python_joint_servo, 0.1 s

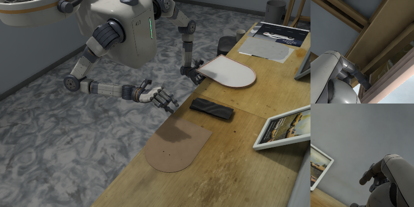R joints -41 26 -4 134 75 24 -61, 380 -199 923, 90 0 -45, 45 2 90, 22, tips 15 20 125, 15 72 126, 6 43 74, -10 40 66, -21 39 60. L joints 11 48 -93 69 -119 -92 -32, 303 206 807, 39 -44 80, -83 20 52, 59, tips 21 30 115, 22 -49 122, 5 -40 64, -10 -37 59, -21 -38 54. Torso joints 539. Camera 766 -734 1566, -49 55 -68, 80 59 -9
right.servo_j([-0.719, 0.461, -0.077, 2.332, 1.304, 0.411, -1.057])
right.gripper.move(0.022)
right.move_thumb(0.015, 0.020, 0.125)
right.move_index(0.015, 0.072, 0.126)
right.move_middle(0.006, 0.043, 0.074)
right.move_ring(-0.010, 0.040, 0.066)
right.move_little(-0.021, 0.039, 0.060)
left.servo_j([0.198, 0.841, -1.624, 1.200, -2.078, -1.601, -0.551])
left.gripper.move(0.059)
left.move_thumb(0.021, 0.030, 0.115)
left.move_index(0.022, -0.049, 0.122)
left.move_middle(0.005, -0.040, 0.064)
left.move_ring(-0.010, -0.037, 0.059)
left.move_little(-0.021, -0.038, 0.054)
torso.move(0.539)

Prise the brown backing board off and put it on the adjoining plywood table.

right.servo_j([-0.572, 0.419, -0.074, 2.303, 1.450, 0.203, -1.178])
right.gripper.move(0.019)
right.move_thumb(0.016, 0.024, 0.125)
right.move_index(0.015, 0.069, 0.126)
right.move_ring(-0.010, 0.041, 0.067)
left.servo_j([0.197, 0.839, -1.624, 1.196, -2.079, -1.602, -0.550])
left.move_little(-0.020, -0.038, 0.055)
